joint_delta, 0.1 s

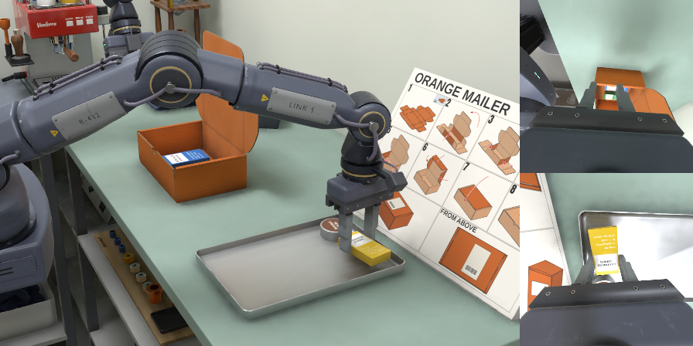R joints 19 59 -7 41 -14 73 -116, 619 -445 32, 0 0 -100, -99 -13 0, 43. L joints 14 21 11 99 1 61 -95, 449 200 150, 0 -42 -91, 100 0 0, 35. Torso joints 462. Base. Camera 4 -1289 625, 41 81 -41, 89 -45 0

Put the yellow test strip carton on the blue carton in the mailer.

R479447500522497534508497 L500500500501500500500500 B500500500
